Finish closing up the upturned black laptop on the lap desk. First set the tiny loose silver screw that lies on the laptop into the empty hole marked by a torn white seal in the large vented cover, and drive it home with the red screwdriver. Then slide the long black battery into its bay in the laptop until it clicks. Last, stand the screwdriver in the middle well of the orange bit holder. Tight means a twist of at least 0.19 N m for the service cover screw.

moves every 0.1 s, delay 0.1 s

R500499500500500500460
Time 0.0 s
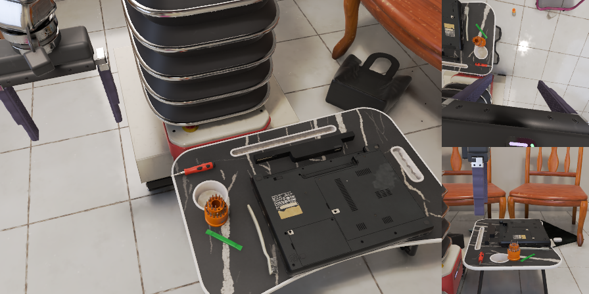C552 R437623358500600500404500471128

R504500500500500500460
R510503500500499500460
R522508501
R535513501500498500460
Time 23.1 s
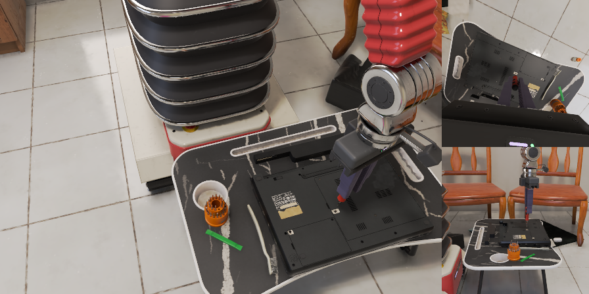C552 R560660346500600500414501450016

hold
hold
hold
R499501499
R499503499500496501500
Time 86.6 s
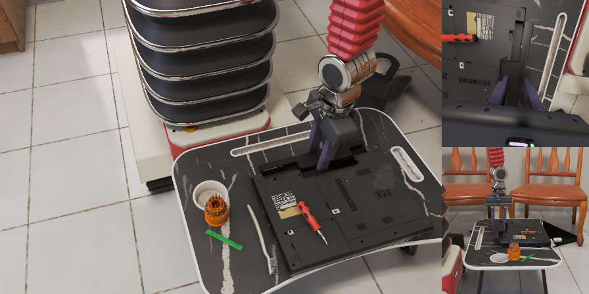C552 R555684382500600500471500596042

R501498496
R501498497
R500498498
R500499499
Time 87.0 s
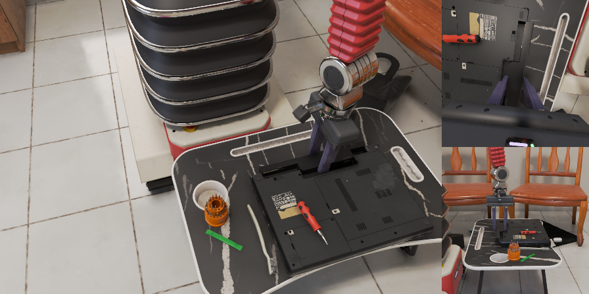C552 R555684381500600500472500596042

hold
R500499500
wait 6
R500499500500500500510
R500499500500500500504
hold
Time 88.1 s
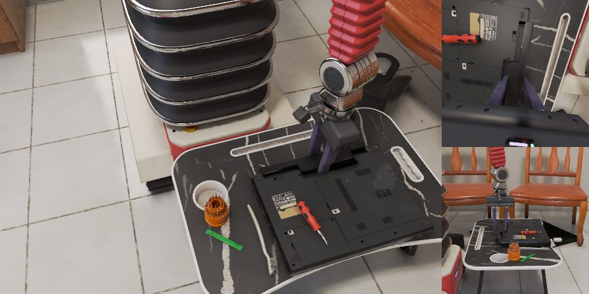C552 R555684381500600500471500596042

hold
hold
hold
R500497500
R500493500
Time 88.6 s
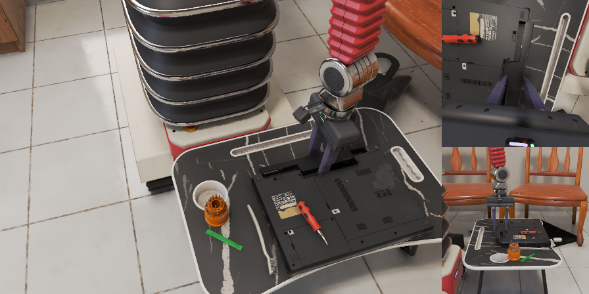C552 R555684381500600500472500596046

R500489500
R500487501
R500487502
R499489505
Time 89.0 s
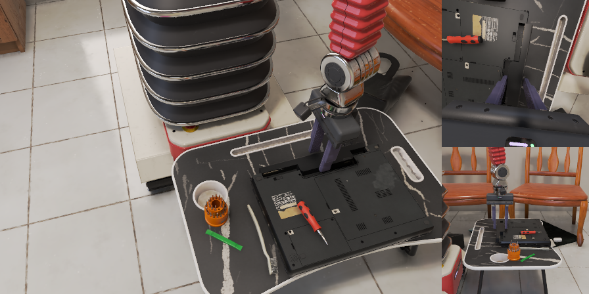C552 R555681381500600500472500596046

R495492513
R490495526
R486498533
R488501530
